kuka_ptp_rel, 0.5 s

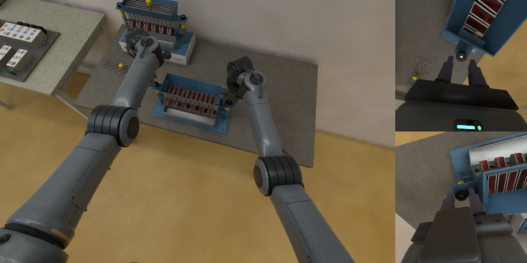R joints 48 -11 -9 43 -22 -92 -137, 647 -64 175, 0 0 -100, 13 99 0, 37. L joints 61 -2 3 26 50 -85 51, 684 290 201, 0 0 -100, -98 -18 0, 37. Torso joints 559. Base. Camera 215 9 867, 36 6 -93, 16 -99 0

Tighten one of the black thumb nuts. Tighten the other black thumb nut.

R: PTP_REL {A1 0.06, A2 0.09, A3 0.04, A4 -0.04, A5 -0.04, A6 0.00, A7 -0.06}
L: PTP_REL {A1 0.53, A2 -0.54, A3 1.66, A4 -2.68, A5 -3.33, A6 2.72, A7 4.39}
